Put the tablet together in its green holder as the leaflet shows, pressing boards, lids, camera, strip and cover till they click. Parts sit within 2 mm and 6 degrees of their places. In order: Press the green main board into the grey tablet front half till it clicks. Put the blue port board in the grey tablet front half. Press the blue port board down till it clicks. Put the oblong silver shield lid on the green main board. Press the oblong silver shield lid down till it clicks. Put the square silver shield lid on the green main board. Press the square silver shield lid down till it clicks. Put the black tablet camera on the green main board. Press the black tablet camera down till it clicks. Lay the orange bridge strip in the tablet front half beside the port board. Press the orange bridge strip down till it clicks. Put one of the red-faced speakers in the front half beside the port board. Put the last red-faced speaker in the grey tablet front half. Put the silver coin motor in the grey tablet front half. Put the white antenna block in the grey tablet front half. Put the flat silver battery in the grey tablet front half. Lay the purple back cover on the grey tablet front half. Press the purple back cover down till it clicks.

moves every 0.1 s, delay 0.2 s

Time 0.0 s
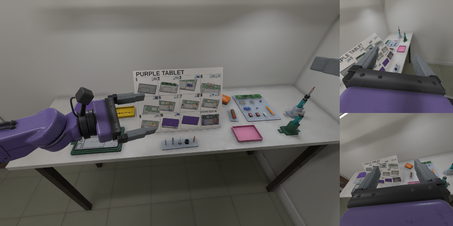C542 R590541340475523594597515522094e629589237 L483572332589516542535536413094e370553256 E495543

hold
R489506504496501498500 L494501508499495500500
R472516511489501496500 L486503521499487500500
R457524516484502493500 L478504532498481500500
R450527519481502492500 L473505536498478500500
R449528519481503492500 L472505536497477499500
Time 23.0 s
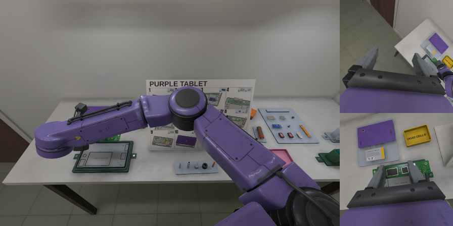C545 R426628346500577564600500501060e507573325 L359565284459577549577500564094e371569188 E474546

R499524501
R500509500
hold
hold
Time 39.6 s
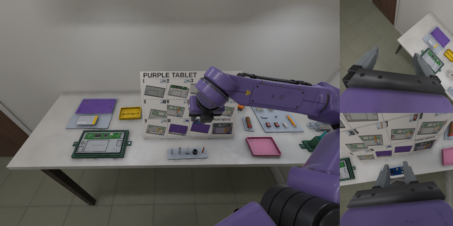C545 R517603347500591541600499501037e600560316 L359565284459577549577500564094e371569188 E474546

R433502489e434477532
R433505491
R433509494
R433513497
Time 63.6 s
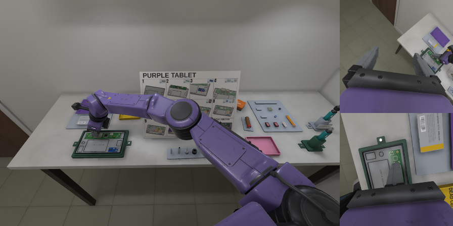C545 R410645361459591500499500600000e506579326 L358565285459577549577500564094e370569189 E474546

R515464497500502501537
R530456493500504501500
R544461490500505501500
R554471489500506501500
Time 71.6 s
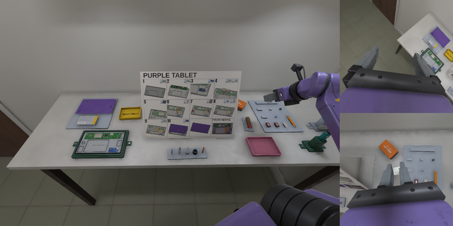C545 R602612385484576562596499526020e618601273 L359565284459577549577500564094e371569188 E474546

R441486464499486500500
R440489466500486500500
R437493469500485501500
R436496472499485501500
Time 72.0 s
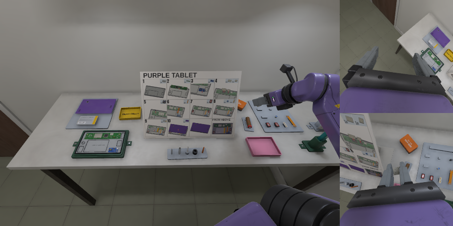C545 R582607373474577559591499542020e618603269 L359565284459577549577500564094e371569188 E474546

R434499474499485501500
R434500475499485501500
R434500476500485501500
R434500476500485500500
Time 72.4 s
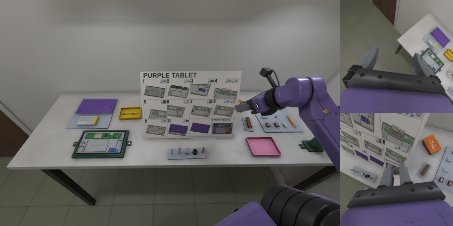C545 R559606363464577553582500557020e618603270 L359565284459577549577500564094e371569188 E474546

R433500477500485500500
R433500480500485501500
R432500484500485501500
R432500488500485501500
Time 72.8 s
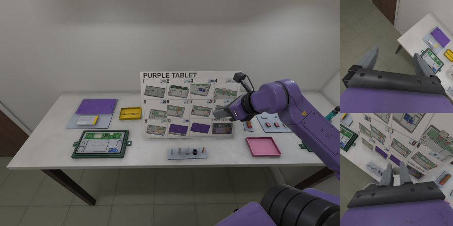C545 R536606355455577546571499571020e618598280 L359565284459577549577500564094e371569188 E474546

R431500491500485501500
R431500493500485501500
R431500494500485501500
R432500494500485501500
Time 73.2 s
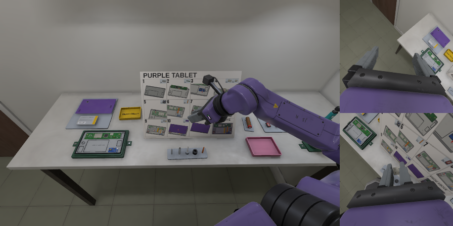C545 R511606352448577537557499582020e615582298 L359565284459577549577500564094e371569188 E474546

R432501495500485501500
R432503497500485501500
R432507501500486501500
R432510504500486501500
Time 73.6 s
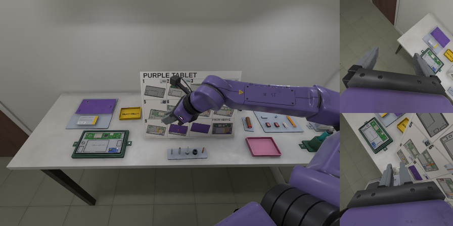C545 R487607350442577527541499591020e600559315 L359565284459577549577500564094e371569188 E474546

R433514508500487501500
R434516509500487501500
R435517511500487501500
R436517511500487501500
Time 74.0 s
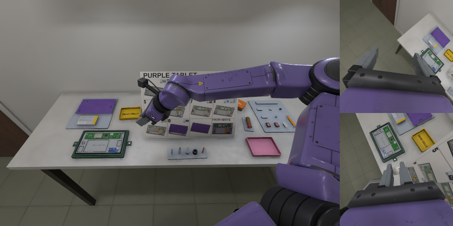C545 R464611352439577516525500597020e578550328 L359565284459577549577500564094e371569188 E474546

R436518512500487501500
R437519512500487501500
R438521512500488501500
R446527511501490502500
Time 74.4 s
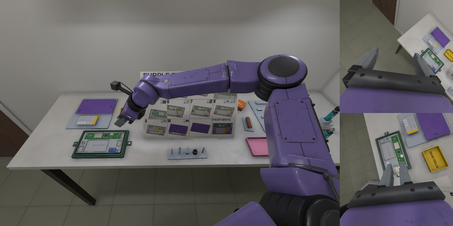C545 R441618356437578505509500600020e555555336 L359565284459577549577500564094e371569188 E474546

R459536510
R471545509501498501500
R480549508
R486544506
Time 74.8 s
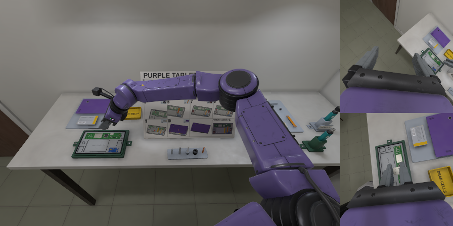C545 R425629359436577499499500600020e539567337 L359565284459577549577500564094e371569188 E474546

R492531504
R497517503
hold
hold
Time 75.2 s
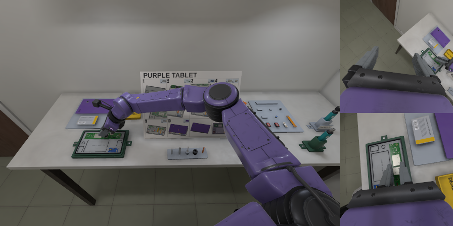C545 R421642360436577500500500600020e533575337 L359565284459577549577500564094e371569188 E474546

hold
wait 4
R500502500500499500500
R500505500
R500506500
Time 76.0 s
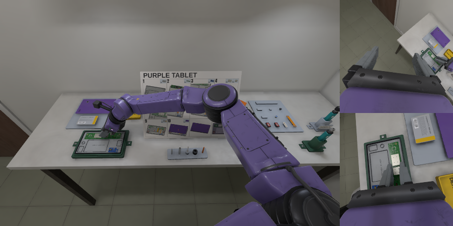C545 R421642361436577500500500600020e533575337 L359565284459577549577500564094e371569188 E474546

R500505500
hold
R501501500500500501510
R501500500
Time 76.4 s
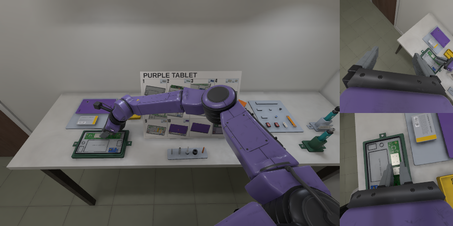C545 R421644361436577500499500600020e532576337 L359565284459577549577500564094e371569188 E474546

R501500499
hold
hold
R500497502500500500493
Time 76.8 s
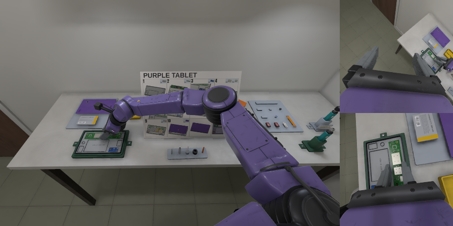C545 R421644360435576499499500600030e533577337 L359565285459577549577500564094e371569188 E474546

R500494502
R500494501
R500496501
hold
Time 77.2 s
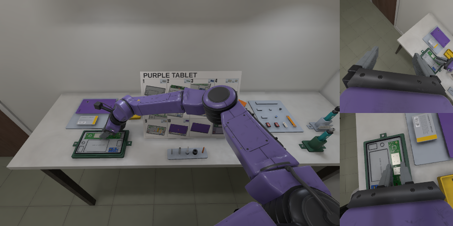C545 R421643361435576499499500600023e533576337 L359565284459577549577500564094e371569188 E474546

R499499500500500500477
R500500500
hold
hold
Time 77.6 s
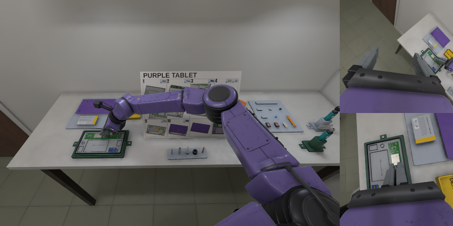C545 R421642361435576499499500600000e533576337 L359565284459577549577500564094e371569188 E474546

R500501500
R500503500
R499506500
hold
hold
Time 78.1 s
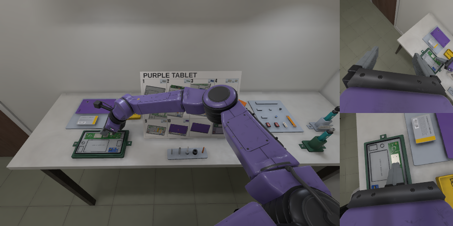C545 R421643361435576499499500600000e533577337 L359565284459577549577500564094e371569188 E474546

hold
R500504499
R499507499
R498510499
R498513499
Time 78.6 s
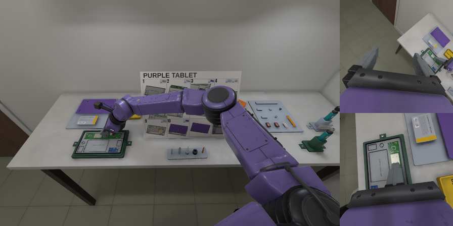C545 R421644361435576499499500600000e532577337 L359565284459577549577500564094e371569188 E474546

hold
hold
hold
R499503499
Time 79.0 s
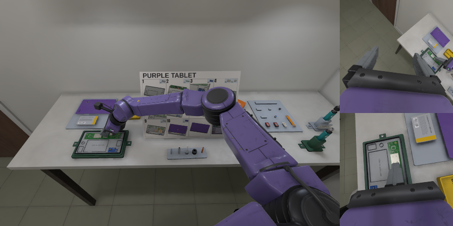C545 R420644362434576500499499600000e532578337 L358565285459577549577500564094e370569189 E474546

R502492499499500498500
R506475498499501499500
R512456497500502500525
R521445494500504500500
R530445492500505500500
